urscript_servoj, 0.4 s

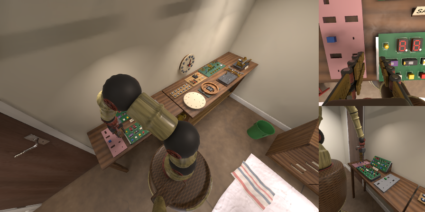R joints -20 12 41 98 -1 30 22, 494 171 111, 0 -1 -100, -1 -100 1, 33. Torso joints 276. Base. Camera 33 147 959, 45 -38 -81, -64 -77 0
servoj([-0.3571, 0.2073, 0.7128, 1.7018, -0.0175, 0.5169, 0.3861])
rq_move(191)
set_torso([0.276])
set_base([0.000, 0.000, 0.0000])

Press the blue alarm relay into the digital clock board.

servoj([-0.4838, 0.3680, 0.6590, 1.5192, -0.0009, 0.5854, 0.4978])
set_base([0.000, 0.000, 0.0001])
